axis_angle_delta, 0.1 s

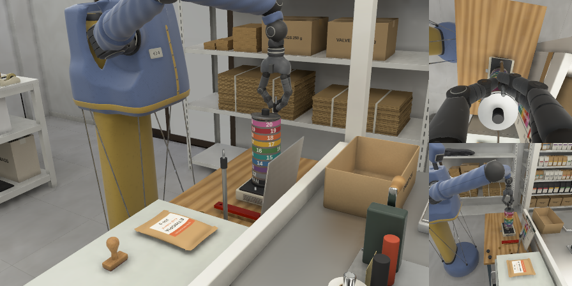R 714 -47 1099, 0 -1 -100, 100 7 -1, 5, tips 0 -16 176, 15 2 172, -15 22 178. Base. Camera 1409 -1475 1556, -53 77 -36, 83 55 -4

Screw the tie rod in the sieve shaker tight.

position: 0.1 -0.1 0.1; rotation: 0.84 -0.13 0.53 0.1; gripper: 2.3; thumb: 0.0 -1.1 0.0; index: 0.0 2.1 0.4; middle: 0.0 0.9 0.0
base: 0.0 0.0 0.0
